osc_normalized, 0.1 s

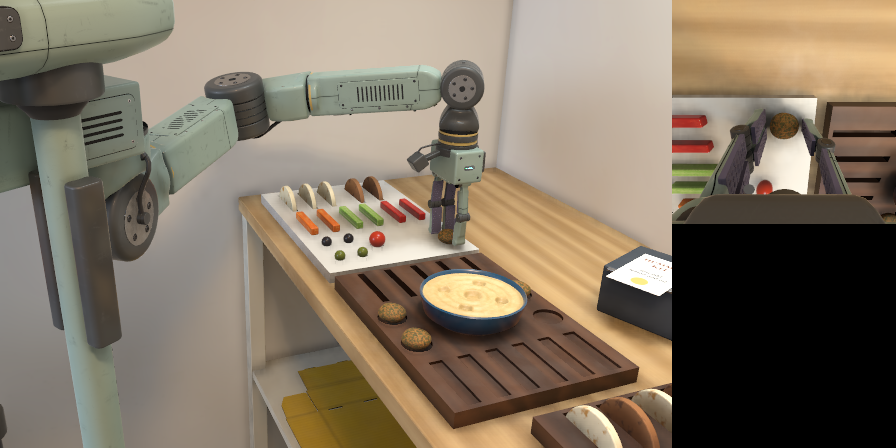R 766 -203 43, 0 0 -100, -52 -85 0, 46. Base. Camera -270 -729 517, 74 55 -38, 60 -80 2

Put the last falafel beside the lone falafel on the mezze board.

[0.000, 0.000, 0.000, 0.000, 0.000, 0.000, 0.47, 0.000, 0.000, 0.000]
